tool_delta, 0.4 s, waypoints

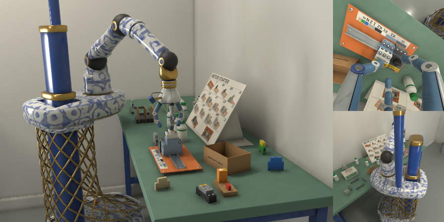R 5 387 1356, 1 100 -3, -20 3 98, 54, tips 0 -22 148, 36 21 146, -36 20 147. Base. Camera 516, -1 24 97, 100 2 0

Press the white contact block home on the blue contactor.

R500501488497500500505t500494500i500500500m499501500 B500500500
